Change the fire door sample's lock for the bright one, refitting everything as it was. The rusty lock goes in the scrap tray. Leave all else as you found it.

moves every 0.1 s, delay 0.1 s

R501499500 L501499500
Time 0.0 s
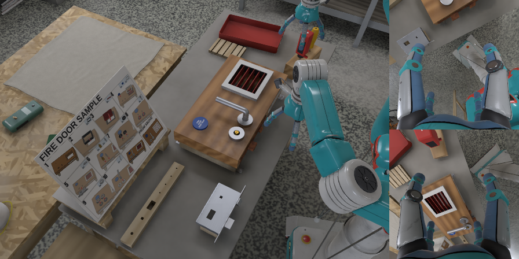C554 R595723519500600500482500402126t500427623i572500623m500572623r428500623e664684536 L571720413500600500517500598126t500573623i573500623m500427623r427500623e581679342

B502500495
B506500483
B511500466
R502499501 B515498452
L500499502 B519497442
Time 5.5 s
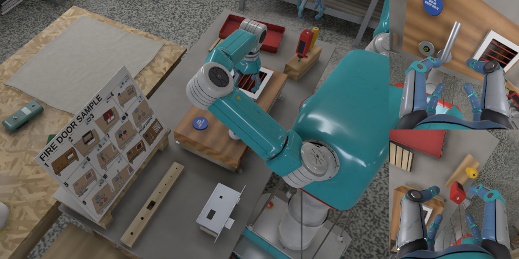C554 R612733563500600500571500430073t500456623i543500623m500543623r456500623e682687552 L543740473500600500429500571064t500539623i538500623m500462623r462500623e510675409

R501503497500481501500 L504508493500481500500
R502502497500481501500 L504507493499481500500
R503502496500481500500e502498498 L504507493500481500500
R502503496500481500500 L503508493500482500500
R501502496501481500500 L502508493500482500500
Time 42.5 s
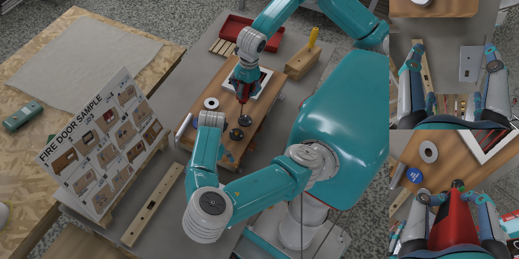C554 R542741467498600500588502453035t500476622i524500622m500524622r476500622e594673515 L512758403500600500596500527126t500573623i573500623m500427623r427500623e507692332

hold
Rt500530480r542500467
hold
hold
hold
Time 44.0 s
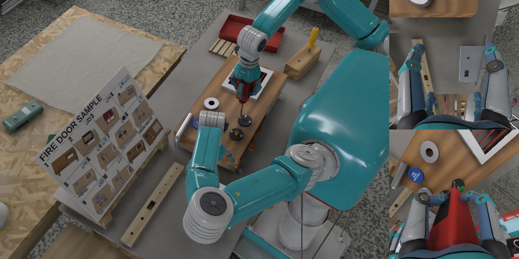C554 R542740467498600500588502453035t500476621i524500622m500524622r476500622e594672515 L512758403500600500596500527126t500573623i573500623m500427623r427500623e507692332

R501510501
R501510501
hold
R501510501
hold
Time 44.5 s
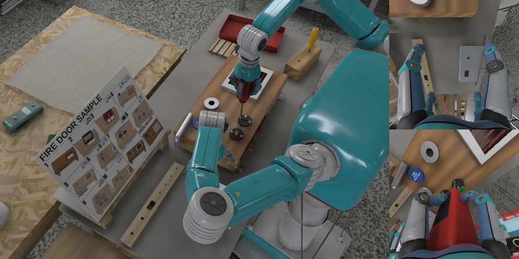C554 R542739467498600500588502453035t500476621i524500622m500524622r476500622e594672515 L512758403500600500596500527126t500573623i573500623m500427623r427500623e507692332

R501510501
R502509501
hold
hold
hold
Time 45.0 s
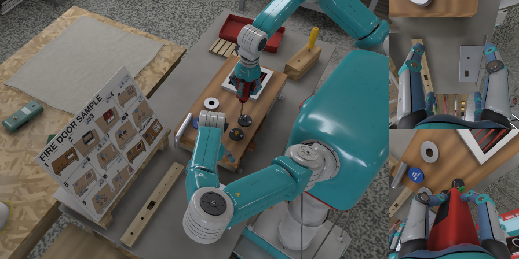C554 R542739467498600500588502453035t500476621i524500622m500524622r476500622e595672515 L512758403500600500596500527126t500573623i573500623m500427623r427500623e507692332

R501508501
R501507501
hold
hold
hold
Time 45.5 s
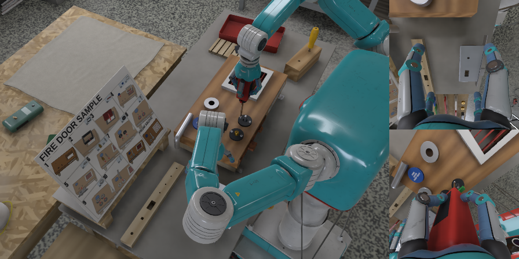C554 R542739467498600500588501453035t500476621i524500622m500524622r476500622e595672515 L512758403500600500596500527126t500573623i573500623m500427623r427500623e507692332

hold
R501507500e496510504
Re493520509
Re491525511
Re491526511
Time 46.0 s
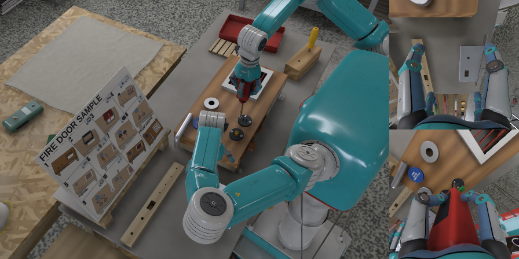C554 R542739467498600500588502453035t500476621i524500622m500524622r476500622e593678518 L512758403500600500596500527126t500573623i573500623m500427623r427500623e508693332

R501504501500500499500e493521508
R501500500
R500494500 L500499500
R500487498
R497485492
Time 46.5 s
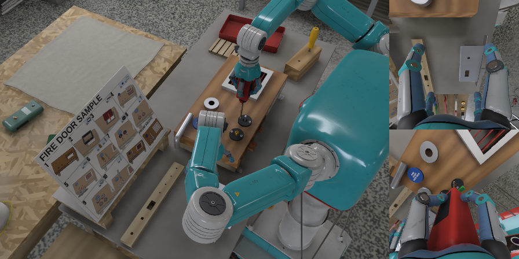C554 R542737467499600500588501453035t500476621i524500622m500524622r476500622e592681520 L511758403500600500596500527126t500573623i573500623m500427623r427500623e507692332

R491491482
R487496474
R486498472
R487498475
R490498480
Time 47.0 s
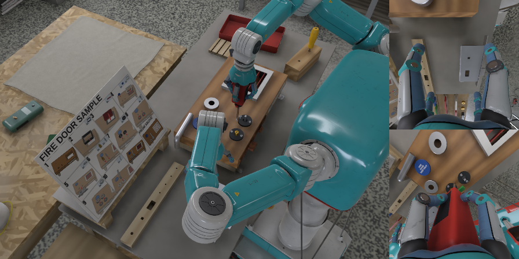C554 R535736455499600500588501453035t500476621i524500622m500524622r476500622e586682507 L511758403500600500596500527126t500573623i573500623m500427623r427500623e507692332

R494498487
R498498494
hold
hold
hold
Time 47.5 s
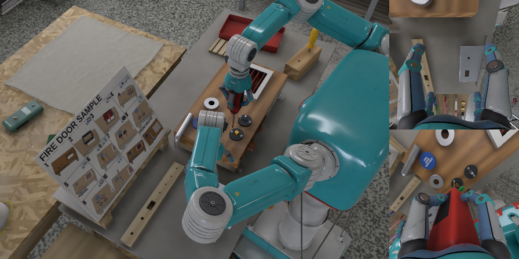C554 R533736452499600500588501453035t500476621i524500622m500524622r476500622e584682503 L511758403500600500596500527126t500573623i573500623m500427623r427500623e507692332

hold
R500504500
R500511499
R500513499
R501511499
R501509499
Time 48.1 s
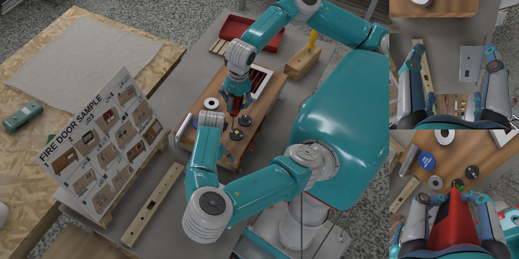C554 R533741452499600500588501453035t500476621i524500622m500524622r476500622e583685504 L511758403500600500596500527126t500573623i573500623m500427623r427500623e507692332

R501507500
R501508500
hold
hold
hold
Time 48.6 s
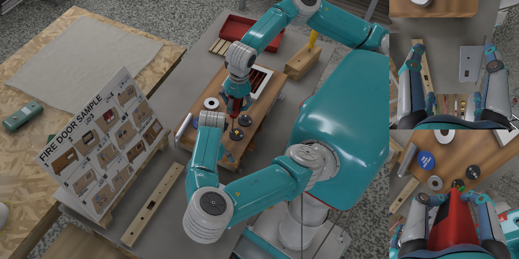C554 R533741452498600500588501453035t500476621i524500622m500524622r476500622e583685504 L512758403500600500596500527126t500573623i573500623m500427623r427500623e507692332

hold
R500507500
hold
R501507500
R501507501
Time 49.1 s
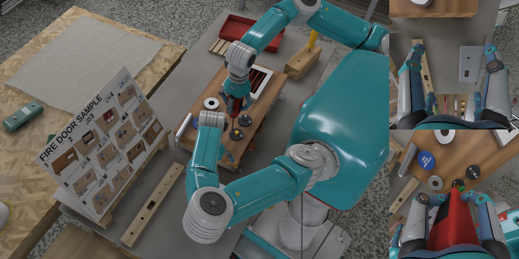C554 R533741452498600500588501453035t500476621i524500622m500524622r476500622e583685504 L512758403500600500596500527126t500573623i573500623m500427623r427500623e507692332

hold
R500507500
R500507500
R501507500
hold
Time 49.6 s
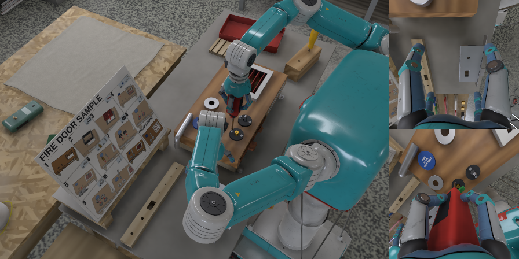C554 R533740452498600500588501453035t500476621i524500622m500524622r476500622e583684504 L512758403500600500596500527126t500573623i573500623m500427623r427500623e507692332

R501507500
hold
hold
R500507501
hold
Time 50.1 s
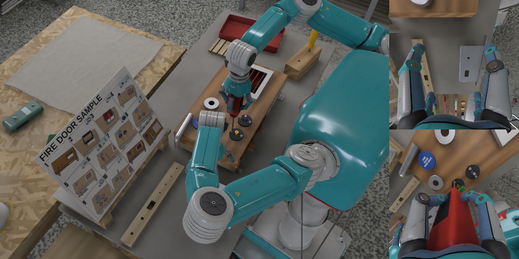C554 R533740452498600500588501453035t500476621i524500622m500524622r476500622e584684504 L512758403500600500596500527126t500573623i573500623m500427623r427500623e507692332

hold
R501508500
R501508500
hold
hold
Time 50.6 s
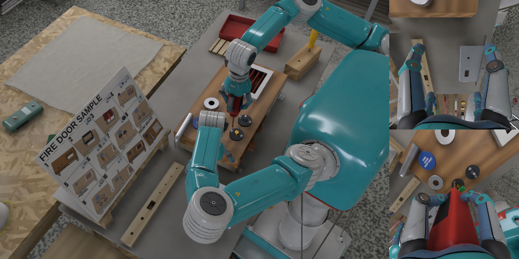C554 R533739452498600500588501453035t500476621i524500622m500524622r476500622e584684504 L512758403500600500596500527126t500573623i573500623m500427623r427500623e507692332

R501503500
R501498500
R500492500
R503487499
R512487494
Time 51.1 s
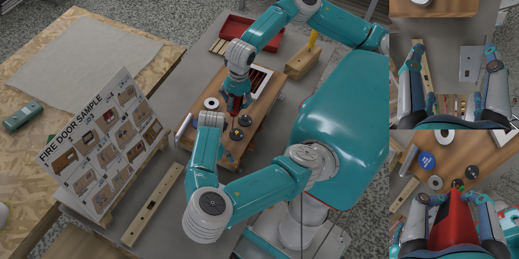C554 R533737452499600500588501453035t500476621i524500622m500524622r476500622e584683503 L511758403500600500596500527126t500573623i573500623m500427623r427500623e507692332

R520491489
R519495489
R515497492499500500500
R509498496
hold
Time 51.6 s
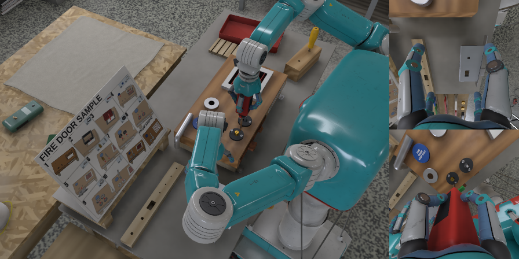C554 R541736448499600499588501453035t500476621i524500622m500524622r476500622e586680505 L511758403500600500596500527126t500573623i573500623m500427623r427500623e507692332

hold
hold
hold
R501504499
R501511499
R501513499
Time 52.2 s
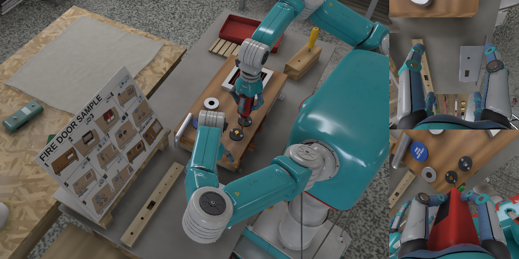C554 R541738447499600499588500453035t500476621i524500622m500524622r476500622e585681505 L511758403500600500596500527126t500573623i573500623m500427623r427500623e507692332

R501511500
R501509500
R501507499
R501508500
hold
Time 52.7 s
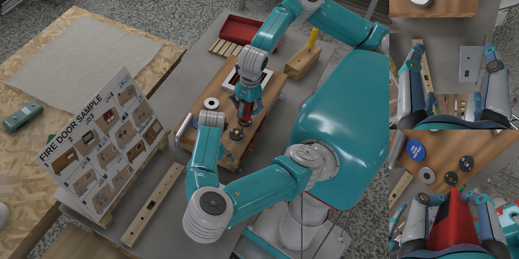C554 R541741447498600499588501453035t500476621i524500622m500524622r476500622e585682505 L512758403500600500596500527126t500573623i573500623m500427623r427500623e507692332

hold
hold
R501508500
R501507500
hold
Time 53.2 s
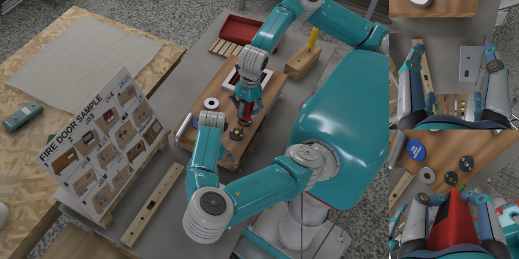C554 R541741447498600499588501453035t500476621i524500622m500524622r476500622e585682505 L512758403500600500596500527126t500573623i573500623m500427623r427500623e507692332

hold
R501507500
hold
hold
R501508500
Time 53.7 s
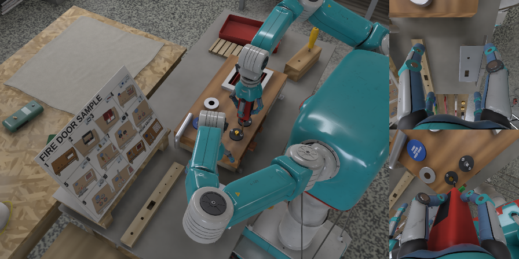C554 R541740447498600499588501453035t500476621i524500622m500524622r476500622e585682505 L512758403500600500596500527126t500573623i573500623m500427623r427500623e507692332

R501508500
hold
R500508501
hold
R501508500
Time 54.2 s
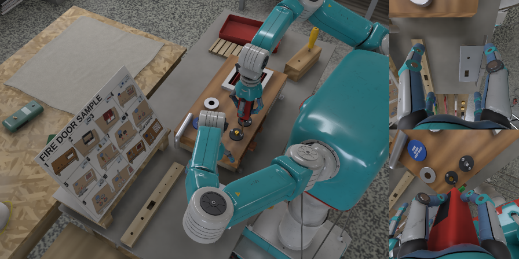C554 R541740447498600499588501453035t500476621i524500622m500524622r476500622e585682505 L512758403500600500596500527126t500573623i573500623m500427623r427500623e507692332

hold
R501508500
hold
hold
R501507500
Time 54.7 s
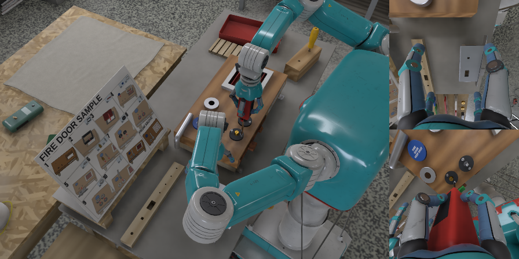C554 R541740447498600499588501453035t500476621i524500622m500524622r476500622e585682505 L512758403500600500596500527126t500573623i573500623m500427623r427500623e507692332

hold
hold
R501503501
R501498501
R501491501
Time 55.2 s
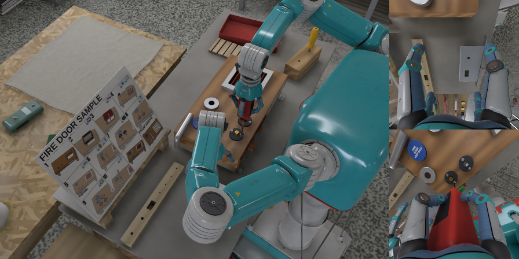C554 R541739447499600499588500453035t500476621i524500622m500524622r476500622e585681505 L512758403500600500596500527126t500573623i573500623m500427623r427500623e507692332

R502485503
R508487512
R513493521
R515496527
R515497527
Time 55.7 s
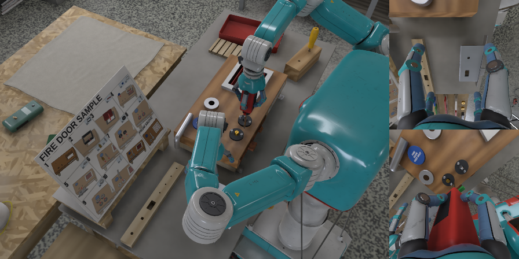C554 R545736454499600499588501453035t500476621i524500622m500524622r476500622e590679514 L511758403500600500596500527126t500573623i573500623m500427623r427500623e507692332

R513498522
R510498516
R506498508
hold
R501498499
